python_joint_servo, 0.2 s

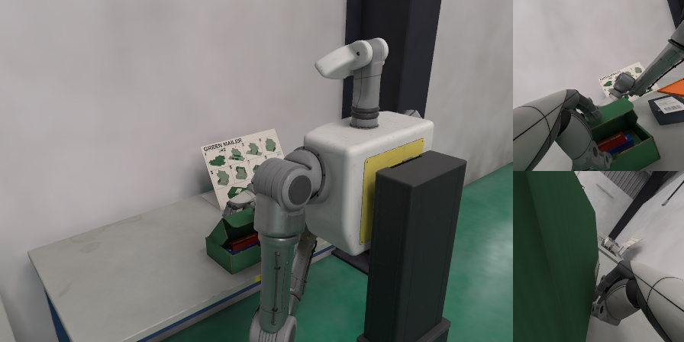R joints 57 29 -85 49 -28 45 77, 665 -13 859, 1 31 -95, 3 95 31, 3, tips 17 41 134, 25 61 136, 6 60 135, -11 61 131. L joints -5 11 -59 133 -41 -70 56, 424 2 997, 44 -28 -86, -89 0 -45, 65, tips 12 -11 134, 25 -91 135, 6 -94 135, -12 -91 131. Torso joints 833. Base. Camera -603 810 1726, 74 -55 -39, -61 -80 -3
right.servo_j([1.000, 0.506, -1.484, 0.859, -0.480, 0.788, 1.341])
right.gripper.move(0.003)
right.move_thumb(0.017, 0.041, 0.134)
right.move_index(0.025, 0.061, 0.136)
right.move_middle(0.006, 0.060, 0.135)
right.move_ring(-0.011, 0.061, 0.131)
left.servo_j([-0.079, 0.200, -1.026, 2.316, -0.719, -1.219, 0.983])
left.gripper.move(0.065)
left.move_thumb(0.012, -0.011, 0.134)
left.move_index(0.025, -0.091, 0.135)
left.move_middle(0.006, -0.094, 0.135)
left.move_ring(-0.012, -0.091, 0.131)
torso.move(0.833)
base.move(0.000, 0.000, 0.000)

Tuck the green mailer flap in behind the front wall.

right.servo_j([1.000, 0.510, -1.484, 0.867, -0.482, 0.784, 1.342])
right.move_index(0.025, 0.060, 0.135)
right.move_ring(-0.011, 0.062, 0.131)
left.servo_j([0.102, 0.139, -1.004, 2.375, -0.499, -1.597, 0.918])
left.gripper.move(0.071)
left.move_thumb(0.012, -0.008, 0.134)
left.move_index(0.025, -0.094, 0.135)
left.move_middle(0.006, -0.096, 0.135)
left.move_ring(-0.012, -0.094, 0.131)
